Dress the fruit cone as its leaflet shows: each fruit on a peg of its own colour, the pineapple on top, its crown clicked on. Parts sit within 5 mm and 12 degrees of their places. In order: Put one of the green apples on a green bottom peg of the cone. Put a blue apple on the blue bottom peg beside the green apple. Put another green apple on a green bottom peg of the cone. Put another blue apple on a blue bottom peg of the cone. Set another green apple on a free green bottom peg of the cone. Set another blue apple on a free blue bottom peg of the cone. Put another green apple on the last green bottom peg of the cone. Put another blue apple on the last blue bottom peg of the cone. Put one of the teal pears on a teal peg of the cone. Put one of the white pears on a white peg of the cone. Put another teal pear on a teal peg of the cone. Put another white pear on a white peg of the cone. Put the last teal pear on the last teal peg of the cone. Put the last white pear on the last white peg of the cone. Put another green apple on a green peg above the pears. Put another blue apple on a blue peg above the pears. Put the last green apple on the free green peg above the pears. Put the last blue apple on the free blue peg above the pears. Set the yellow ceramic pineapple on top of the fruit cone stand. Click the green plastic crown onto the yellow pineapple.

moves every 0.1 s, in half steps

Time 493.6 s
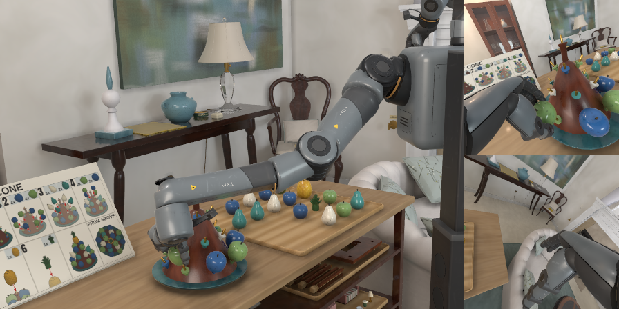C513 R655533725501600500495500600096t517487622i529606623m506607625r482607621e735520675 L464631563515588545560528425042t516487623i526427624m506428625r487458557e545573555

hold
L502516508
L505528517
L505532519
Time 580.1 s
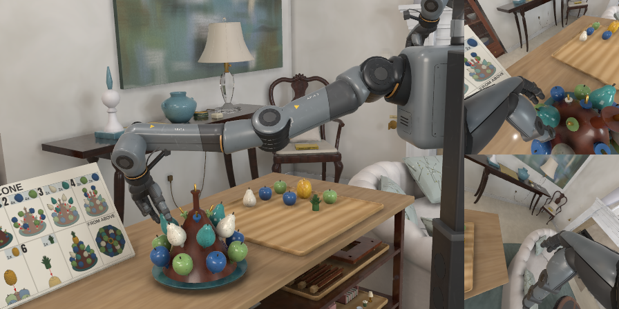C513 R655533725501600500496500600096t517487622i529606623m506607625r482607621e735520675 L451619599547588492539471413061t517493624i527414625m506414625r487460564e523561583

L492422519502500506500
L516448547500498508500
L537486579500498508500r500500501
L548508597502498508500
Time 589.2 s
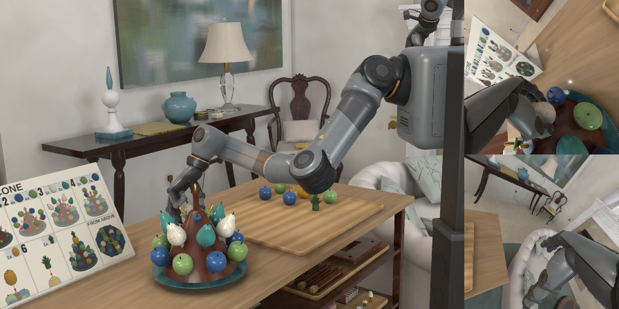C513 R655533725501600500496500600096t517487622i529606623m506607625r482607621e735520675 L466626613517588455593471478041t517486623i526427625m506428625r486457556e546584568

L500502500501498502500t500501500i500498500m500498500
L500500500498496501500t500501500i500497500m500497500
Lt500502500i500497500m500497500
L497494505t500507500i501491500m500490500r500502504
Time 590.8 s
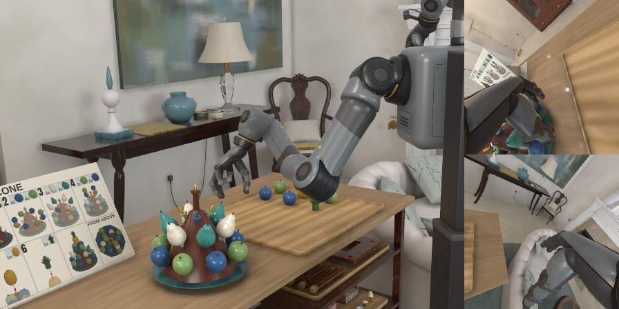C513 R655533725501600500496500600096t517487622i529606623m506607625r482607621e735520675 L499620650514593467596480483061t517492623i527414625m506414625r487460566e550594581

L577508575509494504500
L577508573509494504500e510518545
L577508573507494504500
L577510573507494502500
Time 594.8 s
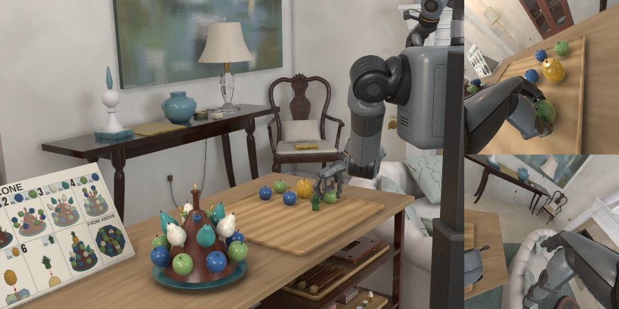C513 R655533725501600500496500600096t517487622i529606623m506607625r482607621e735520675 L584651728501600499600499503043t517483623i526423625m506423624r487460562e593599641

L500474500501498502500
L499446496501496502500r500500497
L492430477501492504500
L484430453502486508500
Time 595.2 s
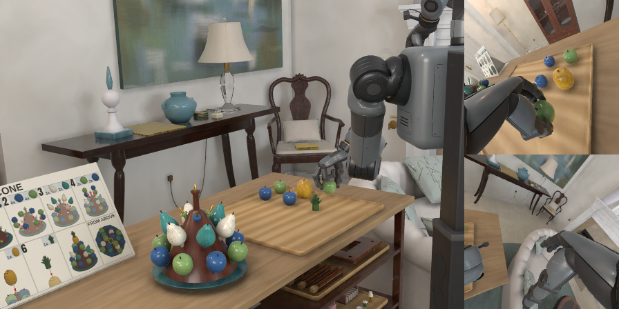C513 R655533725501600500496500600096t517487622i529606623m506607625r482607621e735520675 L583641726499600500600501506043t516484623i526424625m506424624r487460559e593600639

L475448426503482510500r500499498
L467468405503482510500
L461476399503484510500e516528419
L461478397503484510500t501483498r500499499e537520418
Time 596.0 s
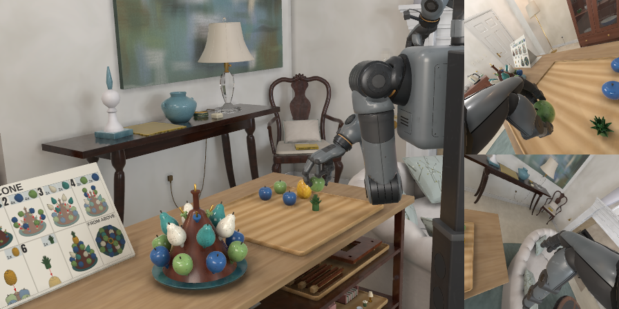C513 R655533725501600500495500600096t517487622i529606623m506607625r482607621e735520675 L565625683485599503593513533043t516484624i526424625m506424624r487458557e598608607

L455478400503482510500e506500426
L454478402503482510500
L450478403503482510500
L448478404503482510500e486490431
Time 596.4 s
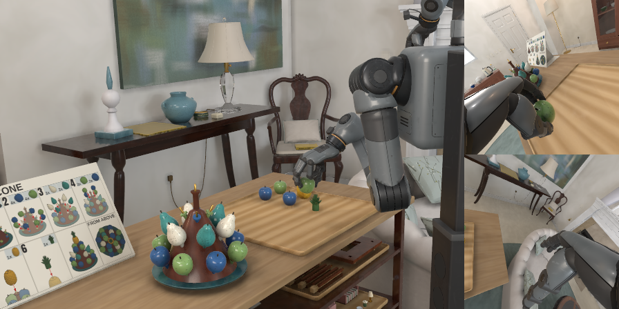C513 R655533725501600500495500600096t517487622i529606623m506607625r482607621e735520675 L555620665479598504588517544043t516484624i526424625m506424624r487458557e598607590

L445478407502484508500e479488435
L442478412502484508500e478486438
L439476415503482510500e483482442
L437476415503482510500e490480447
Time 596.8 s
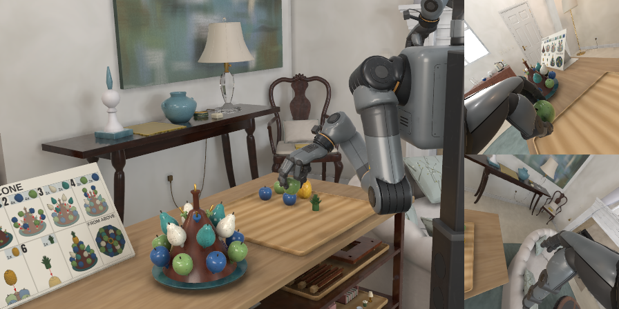C513 R655533724501600500495500600096t517487622i529606623m506607625r482607621e735520675 L541614645472596503580521556043t516484624i526424625m506424624r487458557e594604576

L435476416503482510500
L433476418503484510500
L430476421503484510500
L426478424502482508500e491486473
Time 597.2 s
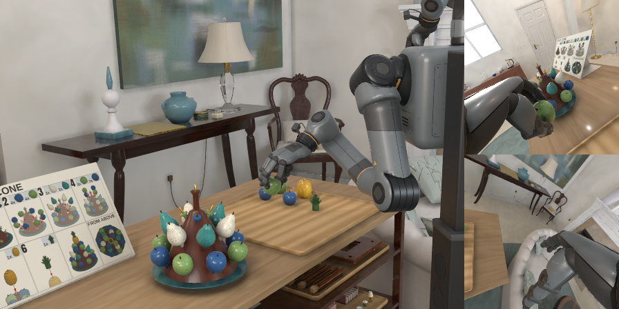C513 R655533724501600500495500600096t517487622i529606623m506607625r482607621e735520675 L524608625465594501570525567043t516484624i526424625m506424624r487458557e594599566

L426478424502482508500e476486471
L425478427503484510500e472486472
L425476427503484510500e478488479
L425476425503482510500e480492487
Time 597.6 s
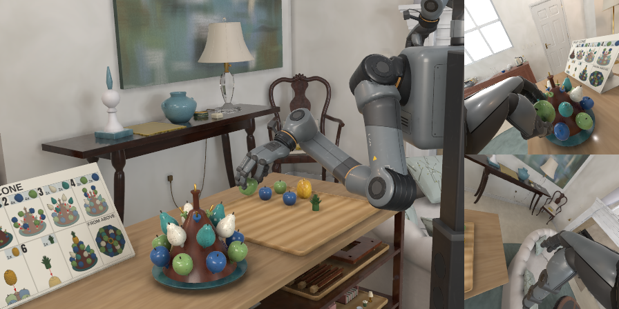C513 R655533724501600500495500600096t517487622i529606623m506607625r482607621e735520675 L506602609460591499559527576043t516484624i526424625m506424624r487458557e590596560

L425478427503482510500e477494491
L428482432503484510500e474496494
L442498451502488508500e479498497
L460514473502490506500t503483497m500507499r500499499
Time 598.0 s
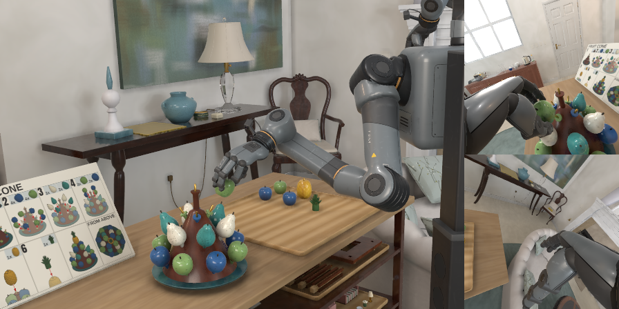C513 R655533724501600500495500600096t517487622i529606623m506607625r482607621e735520675 L492599596455589496549528582043t516484624i526424625m506424624r487458557e586595558

L479516489
L493510496
L499506498
hold
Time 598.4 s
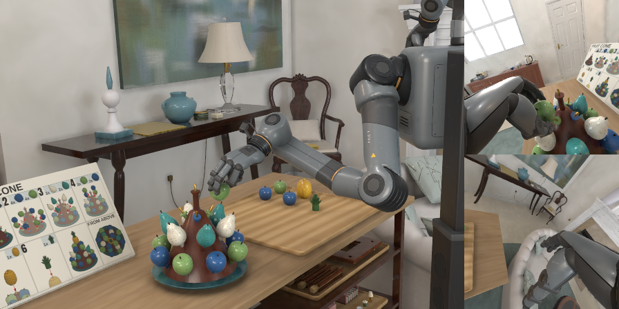C513 R655533725501600500496500600096t517487622i529606623m506607625r482607621e735520675 L490601595454589496547529583043t517484624i526424625m506424625r486457556e585595559

hold
hold
L493516504500498500500
L487528505
L484532502t501484497
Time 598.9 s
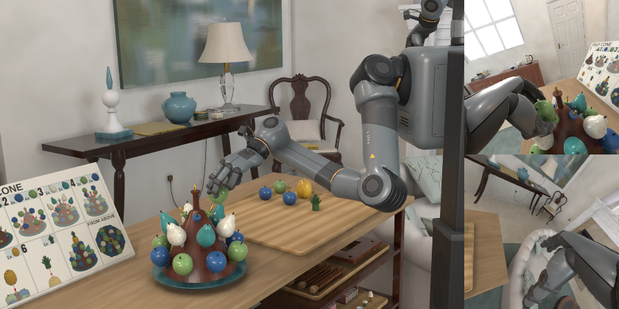C513 R655533725501600500495500600096t517487622i529606623m506607625r482607621e735520675 L489604596454589495547529584043t517484624i526424625m506424625r486457556e585596560

L485530500
L487526499
L491522498
L496512499
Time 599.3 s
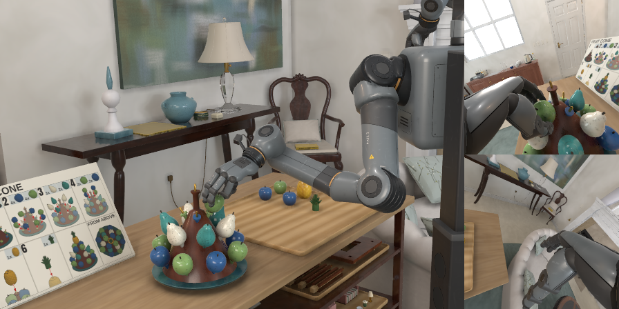C513 R655533724501600500495500600096t517487622i529606623m506607625r482607621e735520675 L486609596454589495547529584043t517484624i526424625m506424625r486457556e585596561

L498506501
hold
hold
L499502498498502501500t500488498i500506499m500505499e496494491
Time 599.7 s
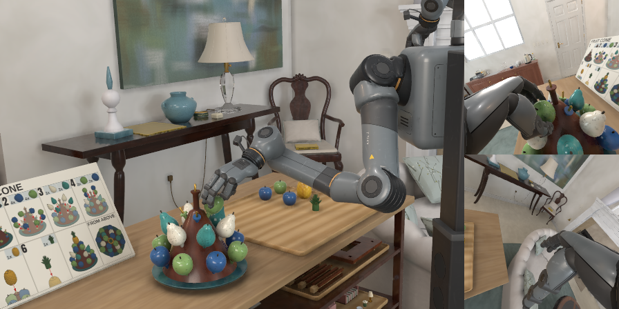C513 R655533725501600500496500600096t517487622i529606623m506607625r482607621e735520675 L486610596454589495547529584043t517484624i526424625m506424625r486457556e585597561

Lt500496500i500502500m500502500
L500502500498502501500t500501500i500499500m500499500
L501502502498504501500i500498500m500499500
L500502500t500501500i500498500m500498500
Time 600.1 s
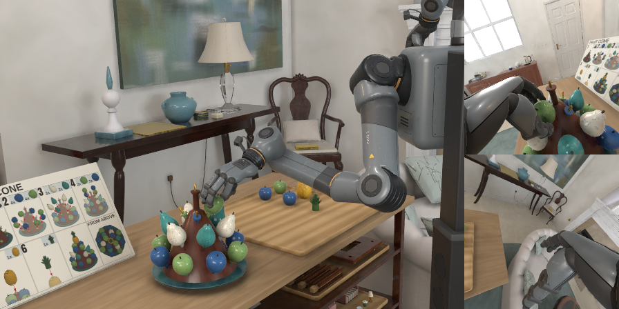C513 R655533725501600500496500600096t517487622i529606623m506607625r482607621e735520675 L486610596453588495548530582046t517486624i526422625m506423625r486457556e584596559

L502500499500502500500t500502500i500498500m500497500
L504494501t500505500i500495500m500494500r500501502
L508486500t500507500i501493500m500492500r500502506
L515476500502496499500t500505500m500494500r500503506
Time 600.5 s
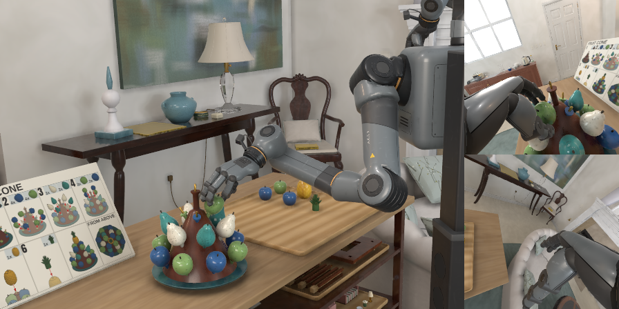C513 R655533725501600500496500600096t517487622i529606623m506607625r482607621e735520675 L486609596453588495549530582054t517489624i527419625m506418625r486458557e585595559

L519464503r500502506
L518444514501500496500r500501505e473502507
L520434530500504492500r500500504e454502512
L528466561499506490500e454512529
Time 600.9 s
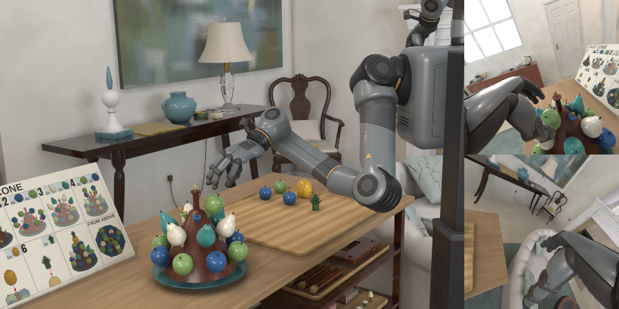C513 R655533724501600500495500600096t517487622i529606623m506607625r482607621e735520675 L491596599456590496550528582062t516493624i527415625m506414625r487460566e581596561

L535506586497508490500e462520543
L538526598497508490500e466524552
L539528601499508490500e481532571
L539526601499508490500e506540596
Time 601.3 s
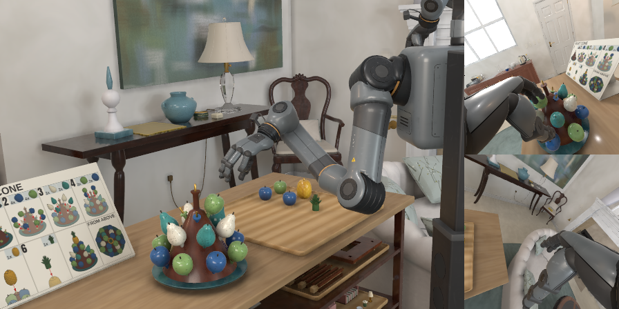C513 R655533725501600500496500600096t517487622i529606623m506607625r482607621e735520675 L500599619463593497556525579062t516493624i527415625m506414625r487460566e575601573

L540528599499508490500e526540607
L540528599500510492500e531532604
L540528599500510492500e529520594
L540528599499508490500e525510589
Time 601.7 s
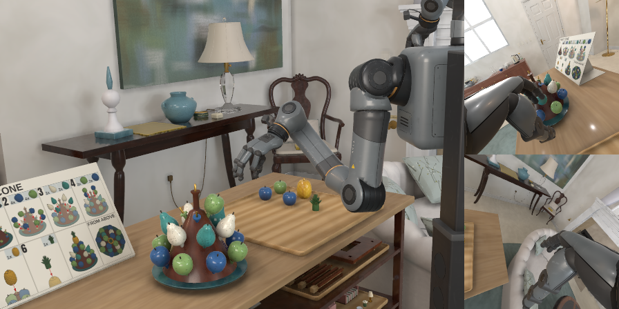C513 R655533725501600500496500600096t517487622i529606623m506607625r482607621e735520675 L510605641469595499563522574062t516493624i527415625m506414625r487460566e582608594

L538528600499508490500e522504585
L538528598499508490500e521500579
L538528600500508492500e520496575
L540528599500508492500e517492572
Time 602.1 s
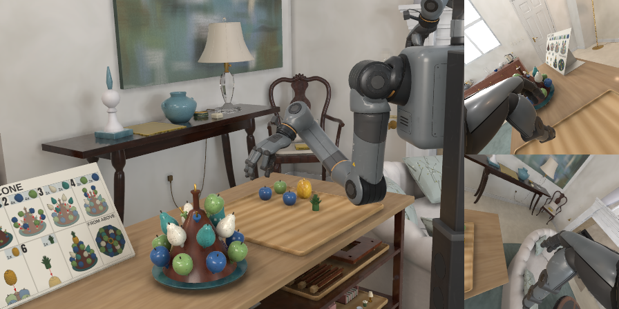C513 R655533725501600500496500600096t517487622i529606623m506607625r482607621e735520675 L519611663476597499569518570062t516493624i527415625m506414625r487460566e588608612

L540528599499510490500e514488571
L538528600499510490500
L538528598502508491500
L540528599501508489500
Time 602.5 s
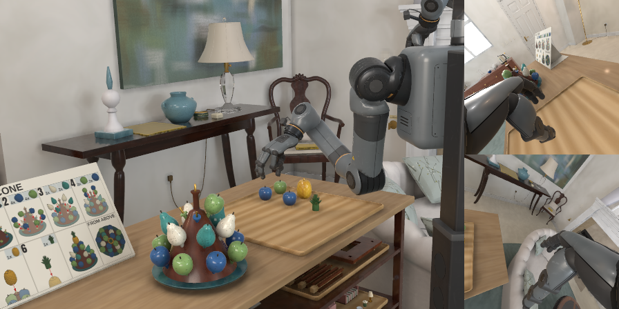C513 R655533725501600500496500600096t517487622i529606623m506607625r482607621e735520675 L529617685483598500575513565062t516493624i527415625m506414625r487460566e591605626

L540526599499510490500e499476566
L538526600500510492500e491474562
L538528600499508490500e489470563
L538528598501508489500e494462566
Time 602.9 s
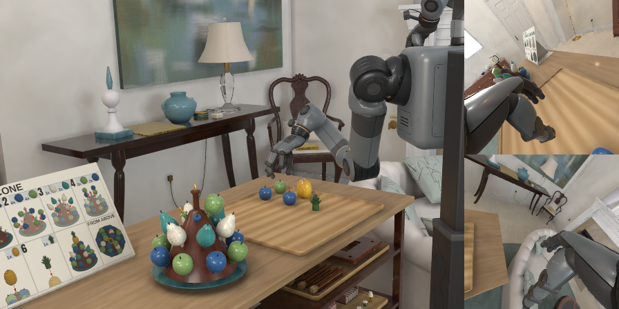C513 R655533725501600500496500600096t517487622i529606623m506607625r482607621e735520675 L539623707490599499580509560062t516493624i527415625m506414625r487460566e590599641

L537532596501508489500e500458564
L532552585501510489500e500460556
L526570568501510489500e492468541
L514568538500508492500
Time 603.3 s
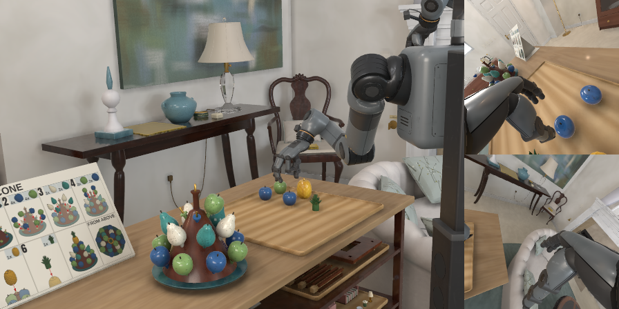C513 R656533725501600500496500600096t517487622i529606623m506607625r482607621e735520675 L547633725498600499584503554062t516493624i527415625m506414625r487460566e590591653

L504554514500506494500
L499534502
L498514501
hold
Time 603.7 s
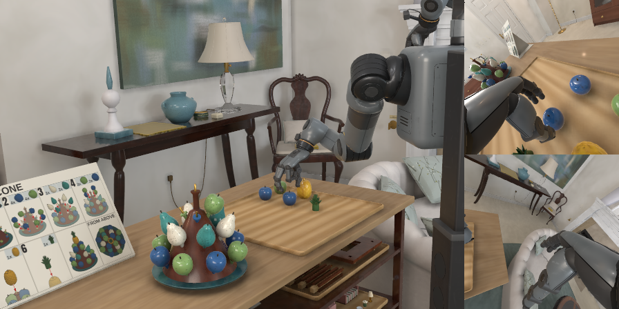C513 R655533724501600500496500600096t517487622i529606623m506607625r482607621e735520675 L547641727500600499585500552062t516493624i527415625m506414625r487460566e589590654

hold
hold
hold
L500528500t500498500i500503500m500503500
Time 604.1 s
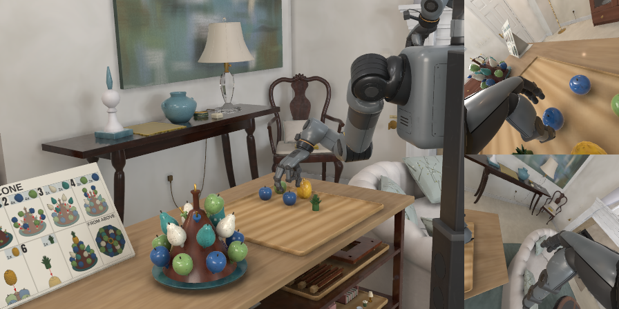C513 R655533725501600500495500600096t517487622i529606623m506607625r482607621e735520675 L547641727500600499585500552062t516493624i527415625m506414625r487460566e589590654

L501552502t500495500i500505500m500505500
L501552504m500505500
L499538504t500496500i500505500m500505500
L498522501t500496500i500505500m500505500
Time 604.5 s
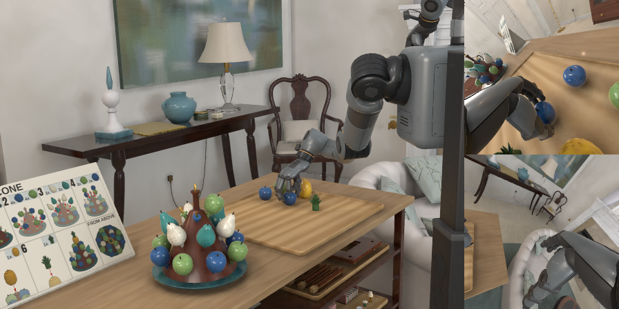C513 R655533725501600500495500600096t517487622i529606623m506607625r482607621e735520675 L548651728500600499585500552051t517488624i526421625m506420625r487460566e589588655

L499508498t500496500i500505500m500506500
Lt500496500i500505500m500506500
Lt500501500i500505500m500501500
Lt500497500i500501500m500502499
Lt501489499i500503500m500504499r500500498
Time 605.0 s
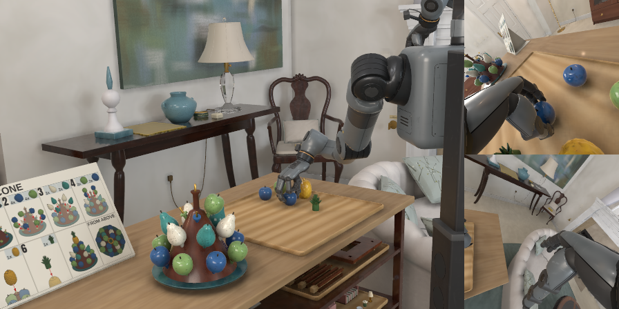C513 R655533725501600500495500600096t517487622i529606623m506607625r482607621e735520675 L548651727500600499585500552045t516487624i526425625m506424625r487460566e589588655

Lt501483498i500505499m500507498r500500497
Lt501483498i500507499r500500497
L500498500t501483497i499509498m500510497r500500497
L500476500r500500497
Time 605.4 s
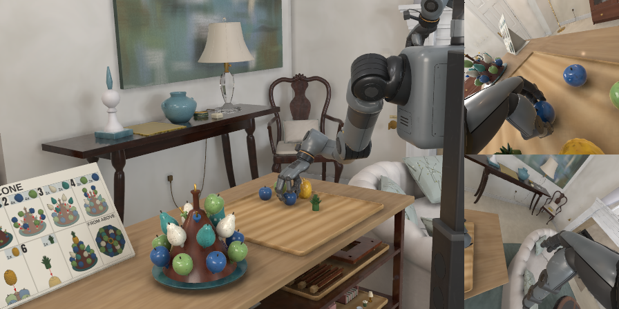C513 R655533725501600500496500600096t517487622i529606623m506607625r482607621e735520675 L548651727500600499585500552043t516484624i526425625m506424625r487460563e589589655

L500446500502500499500r500500497
L499418498504504501500m500509498r500500497
L495402489507506502500
L484414461507506502500r500499498
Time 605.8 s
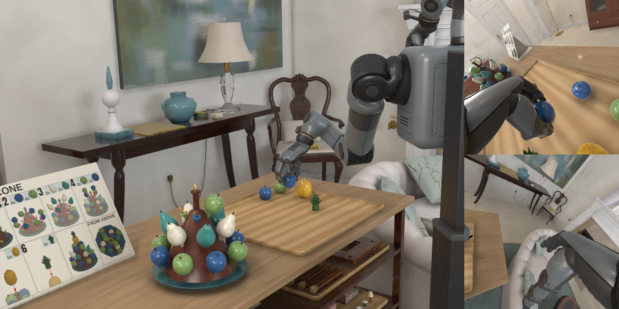C513 R655533725501600500496500600096t517487622i529606623m506607625r482607621e735520675 L547634727500600502587499550042t516485624i526426624m506425624r487460559e590592651

L472434431507508502500
L463454413505508503500
L457468406505506503500r500499499
L456472402507506504500
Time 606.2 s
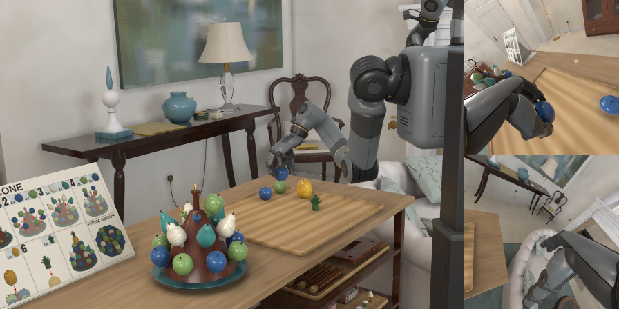C513 R655533725501600500495500600096t517487622i529606623m506607625r482607621e735520675 L537622707498600508589498545042t516485624i526426624m506425625r487458558e589601636

L458472401507506502500
L458472403505506503500r500499499e487524427
L456472404505506503500e486520429
L456472404507506502500e490516430
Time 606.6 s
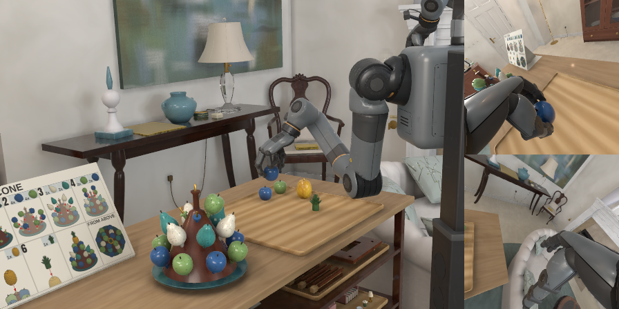C513 R655533725501600500495500600096t517487622i529606623m506607625r482607621e735520675 L528616689497599513591497541042t516485624i526426624m506425625r486457557e587607619

L456472404507506502500
L456472404505506503500
L458472403505508503500
L458472403507508502500
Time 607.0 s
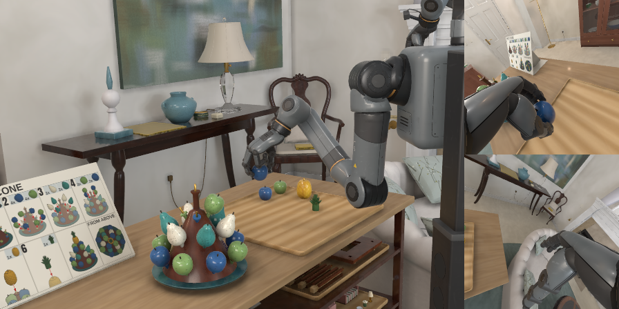C513 R655533725501600500495500600096t517487622i529606623m506607625r482607621e735520675 L517608665497598519594496535042t516485624i526426624m506425625r486457557e586609604

L458474403507506502500e494498437
L456474404505506505500e493496440
L456472402505506505500e494494446
L458472403507506502500e496492452
